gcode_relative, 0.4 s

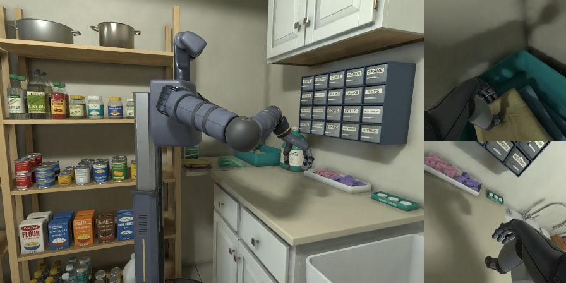R 527 -128 1067, 0 0 -100, 100 7 0, 43, tips 15 18 124, 21 76 125, 4 76 125, -13 76 122, -28 78 109. L 428 822 958, 15 1 -99, 39 -92 5, 31, tips 15 -24 124, 21 -70 126, 4 -70 125, -13 -70 122, -28 -72 109. Base. Camera 288 -1078 1286, -9 99 -13, 100 10 1

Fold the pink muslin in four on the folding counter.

T1 G91 G1 X0.0 Y0.0 Z0.0 A0.0 B0.0 C0.0 S43.1
T2 G91 G1 X0.0 Y3.1 Z28.7 A1.3 B1.8 C0.3 S31.1
